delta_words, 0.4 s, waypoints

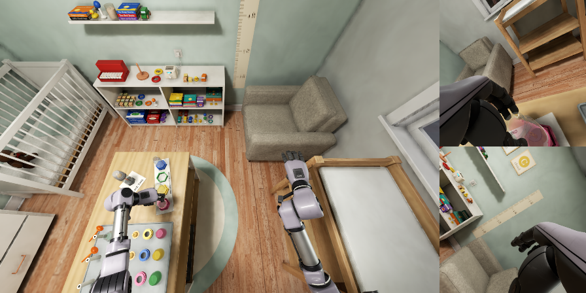R 316 636 248, 30 82 49, -19 -45 87, 96, tips 15 -12 123, 26 105 124, 5 106 125, -16 106 122, -40 102 103. L -357 881 131, 0 100 -1, -91 0 -41, 37, tips 15 -20 124, 23 -73 125, 5 -72 125, -12 -43 56, -28 -41 51. Base. Camera 1799, 0 87 49, 100 0 0

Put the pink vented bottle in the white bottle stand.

R left 1 near 1 cw 1 tipleft 1 L left 50 up 40 near 40 ccw 14 open 15t500507500i501493500m500492500r500503506l500501504 B500500500
